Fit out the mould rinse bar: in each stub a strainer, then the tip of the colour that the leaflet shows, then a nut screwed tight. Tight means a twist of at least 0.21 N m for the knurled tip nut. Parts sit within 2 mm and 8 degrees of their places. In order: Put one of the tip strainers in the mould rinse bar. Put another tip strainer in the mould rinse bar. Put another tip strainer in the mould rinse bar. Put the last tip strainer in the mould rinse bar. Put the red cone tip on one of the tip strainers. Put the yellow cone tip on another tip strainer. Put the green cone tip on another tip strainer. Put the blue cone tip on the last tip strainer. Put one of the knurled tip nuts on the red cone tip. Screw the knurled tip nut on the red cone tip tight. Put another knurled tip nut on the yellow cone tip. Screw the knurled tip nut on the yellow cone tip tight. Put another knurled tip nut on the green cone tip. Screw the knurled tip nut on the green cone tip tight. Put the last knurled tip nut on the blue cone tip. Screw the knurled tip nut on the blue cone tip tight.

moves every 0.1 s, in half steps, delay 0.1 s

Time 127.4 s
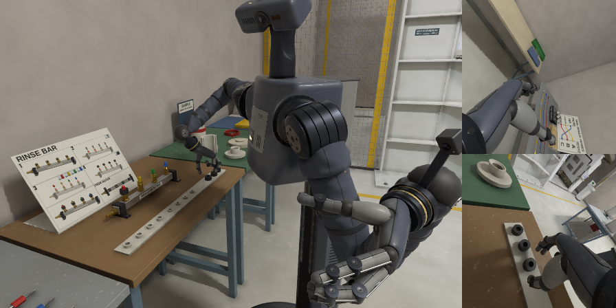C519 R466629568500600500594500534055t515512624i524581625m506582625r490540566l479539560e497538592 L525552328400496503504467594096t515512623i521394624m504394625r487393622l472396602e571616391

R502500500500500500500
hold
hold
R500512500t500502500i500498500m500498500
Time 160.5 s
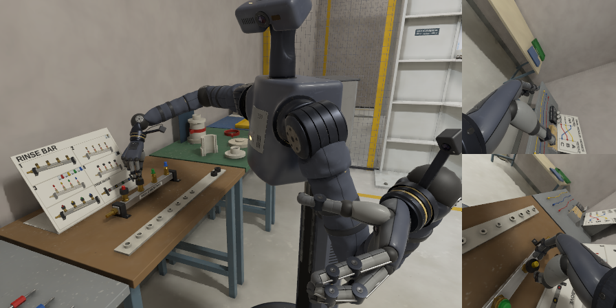C519 R402612524500600500495500400025t505524623i525563624m510566626r490543556l478542551e469544581 L525552328400496503505467594096t515512623i521394624m504394625r487393622l472396602e571616391

R552486543500440500500t507487501i499517501m498516500r500498506l501498505
R569502559500440498500t507490501m497512500r500499504l500499504
R581510566500440498500t505495501i499508500r500499507l500499503
R587516569500440498500m498501500l501498503
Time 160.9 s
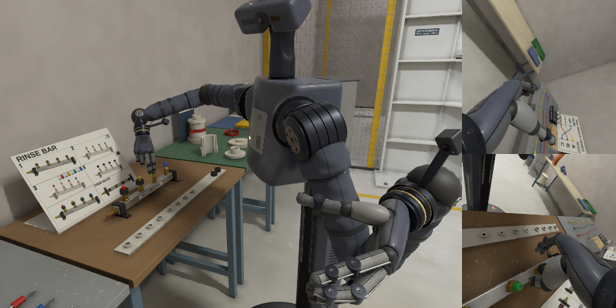C519 R414609533500600500537500407054t512512624i524580626m508581626r490541560l478540555e471543582 L524552328400496503504467594096t515512623i521394624m504394625r487393622l472396602e571616390

R586518571500440498500r500499504
R586518571500440498500t501501500r500500502l501499502
R586518571502440498500
R587516569502440498500l500501501
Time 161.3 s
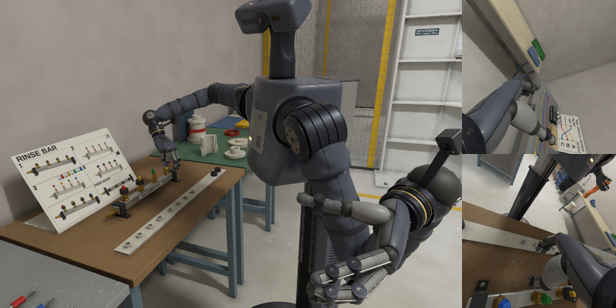C519 R432613548500600500572500431055t514511624i524581625m506582626r490540566l479538558e480542587 L524552328400496503504467594096t515512623i521394624m504394625r487393622l472396602e571616390

R587516569500440498500
R586516571500440498500l500501501
R584518571500440498500
R585522569500440498500l500500501
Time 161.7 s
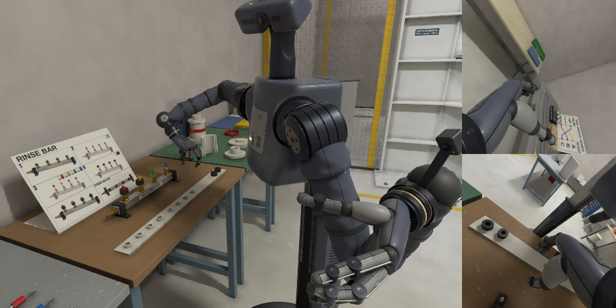C519 R450616562499600500595501468055t514512624i524581625m506582626r490541566l479539559e491540591 L524552328400496503504467594096t515512623i521394624m504394625r487393622l472396602e571616390

R583528566500440498500
R578538563502440498500
R568544554502444498500e540488505
R548540540500458498500e530494505
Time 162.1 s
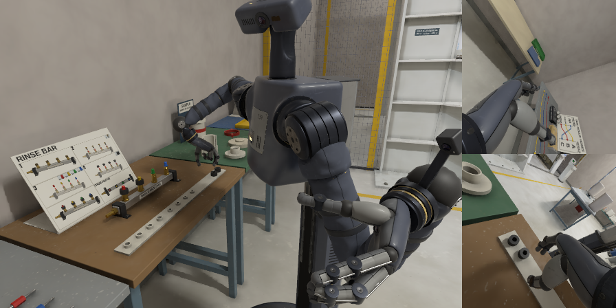C519 R466623576500600500599500511055t514512624i524581625m506582626r490540566l479539560e503536593 L525552328400496503504467594096t515512623i521394624m504394625r487393622l472396602e571616390

R528532523500474500500
R514520511500488500500
hold
hold
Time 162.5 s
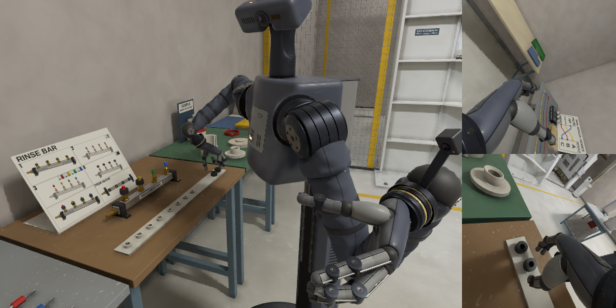C519 R472629581500600500596500528055t514512624i524581625m506582626r490540566l479539560e507535594 L524552328400496503504467594096t515512623i521394624m504394625r487393622l472396602e570616391

R500500500
hold
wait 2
R500510500t501505500i500495500m500494499
R500522500
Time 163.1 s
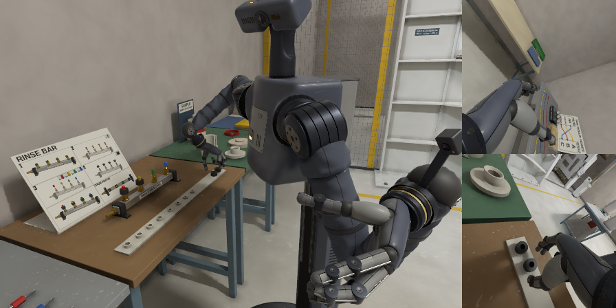C519 R472629581500600500596500527054t514512624i524581625m506581626r490540566l479539560e507535594 L524552328400496503504467594096t515512623i521394624m504394625r487393622l472396602e570616391

R500530500t500505500i500495500m500495500
R498528500t500504500i500495500m500496500
R500520500t500504500i500495500m500495500
R500512500t500504500i500495500m500495500
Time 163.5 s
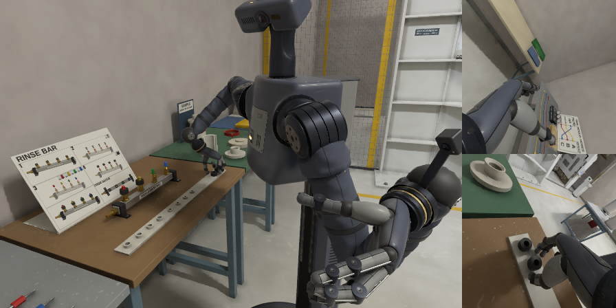C519 R472635581500600500596500527041t515518624i524574625m506574625r490540566l479539560e503536593 L524552328400496503504467594096t515512623i521394624m504394625r487393622l472396602e570616391

Rt500504500i500495500m500495500
R500502500t500504500i500495500m500495500
Rt500505500i500495500m500495500
Rt500505500i500495500m500495500
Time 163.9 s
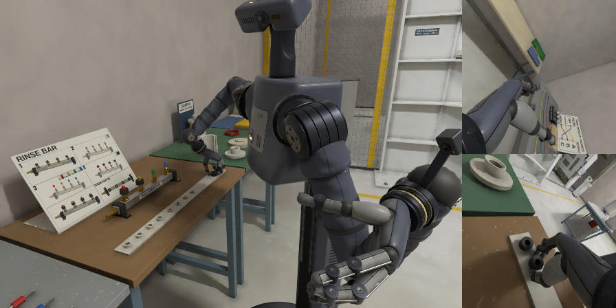C519 R472636581500600500596500527029t515523625i524567625m506567625r490540566l479539560e502537593 L525552328400496503504467594096t515512623i521394624m504394625r487393622l472396602e570616391

Rt500502500i500495500m500495500
Rt500505499i499498499m500498499
Rt501514496i499496498m500496497r500500498l500501498
R500498500t502522493i498493497m500493496r500500497l501500497
R500488500t502522493i498490497m499491496l501500497
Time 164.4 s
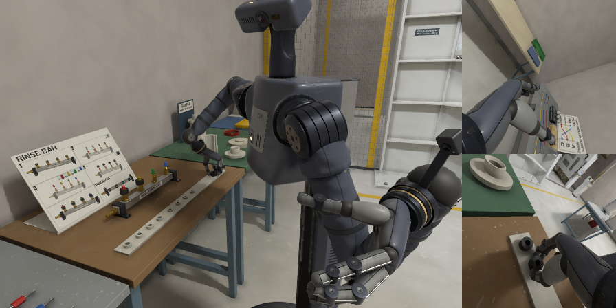C519 R472636581500600500596500527025t515525624i524565625m506565625r490541566l479539559e502537593 L525552328400496503504467594096t515512623i521394624m504394625r487393622l472396602e570616391

R500474500500498500500t501520494i498489497m499490496r500500497l501500497
R500460500500490500500r500500497
R500448500500478500500r500500497l500500498
R498436498500460500500r500500497l500500498
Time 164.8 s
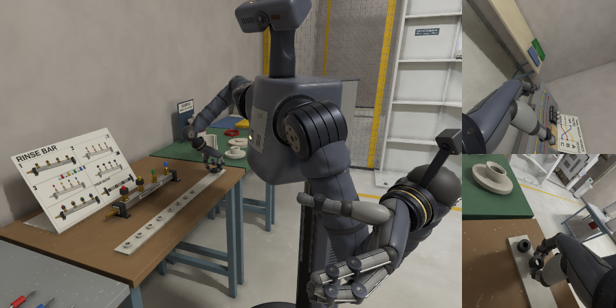C519 R472631581500600500595500530024t515527624i524566625m506565625r490540562l479539555e505535593 L524552328400496503504467594096t515512623i521394624m504394625r487393622l472396602e570616391

R493426494500442500500e543486502
R474430486500424500500r500501497l500501498e525492499
R454444477502412500500e502498498
R437462469502406500500e482500498
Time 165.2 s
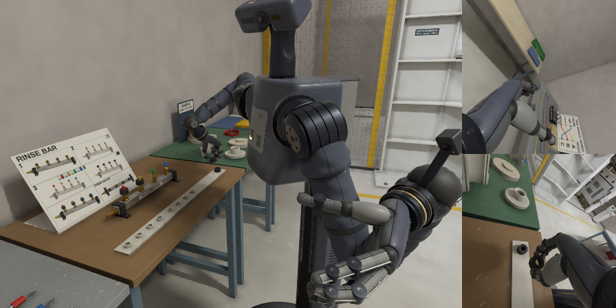C519 R470617579500600499576501565023t515527624i524566625m506565625r491541558l479540553e513533594 L525552328400496503504467594096t515512623i521394624m504394625r487393622l472396602e570616391

R428476465500404498500r499501499l500501499e476506499
R423486462500404500500
R425492462500406500500
R425494462500406500500m500490497r500501499l500501499
